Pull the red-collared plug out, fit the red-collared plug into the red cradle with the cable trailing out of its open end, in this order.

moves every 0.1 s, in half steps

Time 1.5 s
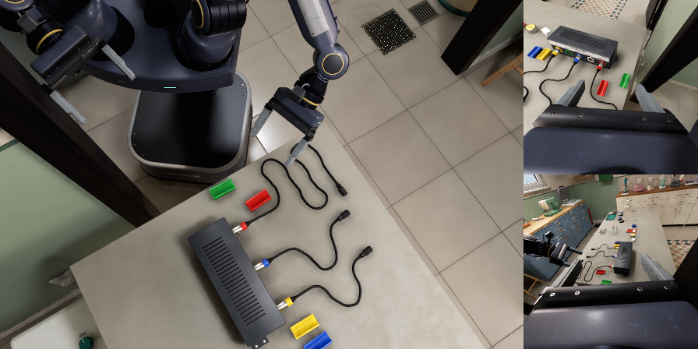C572 R430687347570530435431506428110e345653447 L503738338446561441427503569087e503652428

L466548410513520489466
L467548412512522486500
R498498503 L467550412512522486500
L467552417511522488500
L472544431509518489500
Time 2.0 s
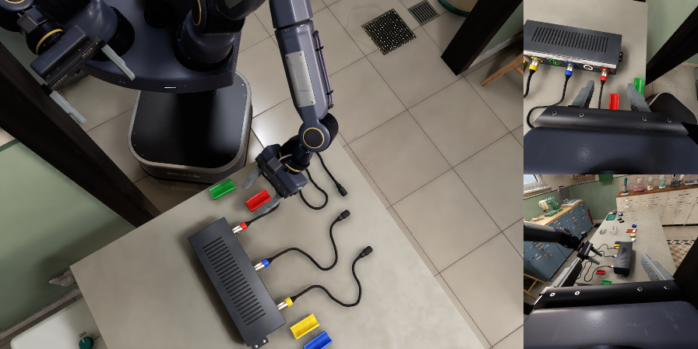C572 R430687346570530435431506428110e345653447 L495752314443573461444500583061e508661399

L480534450508514491500
L487522470504510493500
L493512484502504497500
L496504495501502498500
L498500499
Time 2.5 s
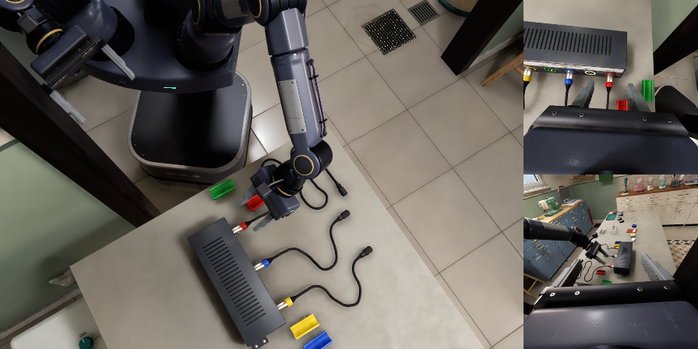C572 R430687347570530435431506428110e345653447 L492757307444576468449500586061e507667388

L498500499
hold
L499498502
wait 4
L498496503
hold
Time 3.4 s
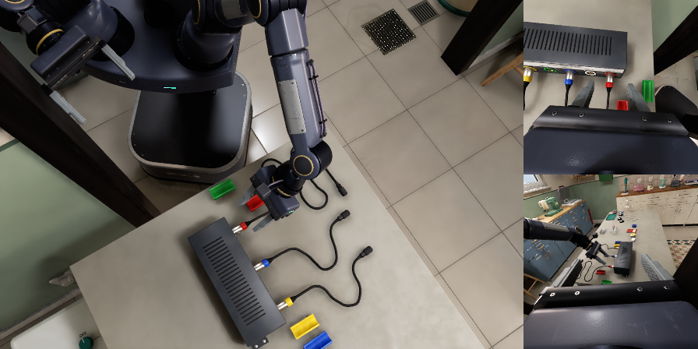C572 R430687346570530436431506428110e345653447 L492757307444576467449500586061e507667388

hold
L499500502501500498476
L497506501503500495500
L494514499504500489500
L492522498510500483500
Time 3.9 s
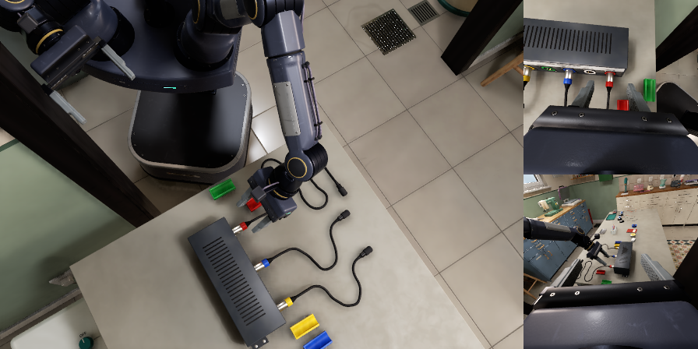C572 R430687347570530435431506428110e345653447 L491759307449580470449500586061e505667387

L492524498513500477500
L492522498515500474500
L494518499516498472500
L494520499516498472500
L492524498515500474500
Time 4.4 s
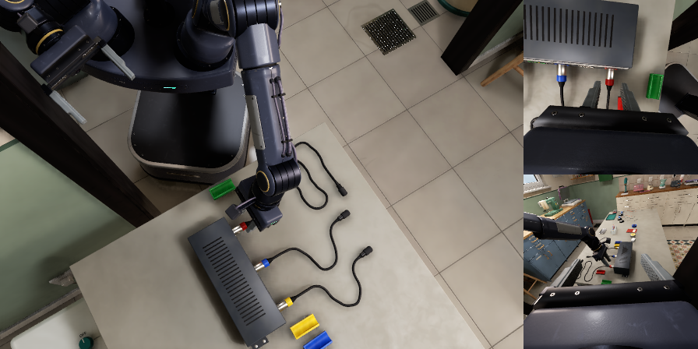C572 R430687346570530435431506428110e345653447 L490765306468593481448500586037e495667381

L491528495511500481500
L490528497506500490500
L492526498501500494500
L496518500
L497510501500500500500
